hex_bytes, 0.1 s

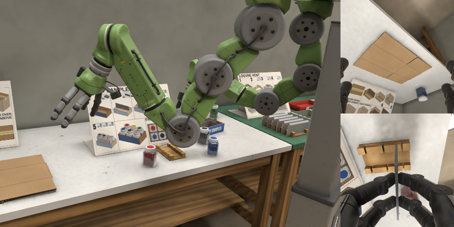R 72 442 1255, -25 96 -12, 45 1 -89, 0, tips 18 -6 146, 18 6 145, -18 6 146, -18 -6 146. L -258 293 857, -46 89 6, -27 -8 -96, 126, tips 18 74 147, 18 -74 147, -18 -74 147, -18 74 147. Base. Camera 594, 2 30 95, 100 -7 0

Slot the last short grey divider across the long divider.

85D76471B8237FD8D6FFF800800800800800800800800800800800800800800800800800800000800800800800800800800800800800800800800800800
